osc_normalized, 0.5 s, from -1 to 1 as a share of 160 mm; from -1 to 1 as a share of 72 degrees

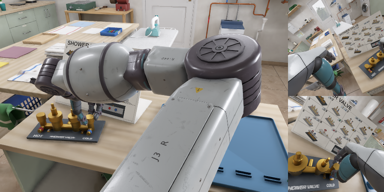R 749 4 70, 0 -1 -100, 96 -28 0, 21, tips 23 38 153, 34 79 154, 7 79 153. L 673 349 315, 0 0 -100, -100 0 0, 119, tips 21 14 152, 30 -130 154, 6 -130 154. Camera 165 -341 547, 84 19 -51, 22 -98 -1

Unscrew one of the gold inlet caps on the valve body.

[-0.001, -0.005, -0.003, 0.001, 0.000, 0.632, 0.90, 0.000, 0.000, 0.000, 0.000, 0.000, 0.000, 0.000, 0.000, 0.000, 0.000, 0.000, 0.000, 0.000, 0.000, 0.000, -1.00, 0.000, 0.000, 0.000, 0.000, 0.000, 0.000, 0.000, 0.000, 0.000]
